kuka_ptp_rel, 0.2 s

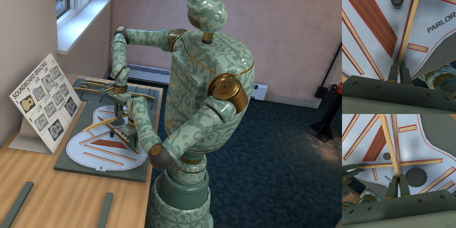R joints 79 51 -100 129 -135 83 28, 338 -158 90, 3 17 -99, 48 -87 -13, 8. L joints 56 14 -87 110 93 -119 65, 302 2 33, 0 0 -100, -93 -37 0, 8. Torso joints 386. Base. Camera 647 1027 940, -37 -75 -55, -93 34 15

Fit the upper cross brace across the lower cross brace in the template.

R: PTP_REL {A1 -2.87, A2 -2.05, A3 -0.01, A4 -0.76, A5 -3.94, A6 -0.54, A7 6.51}
R: GRIP(0.5)
L: GRIP(0.3)
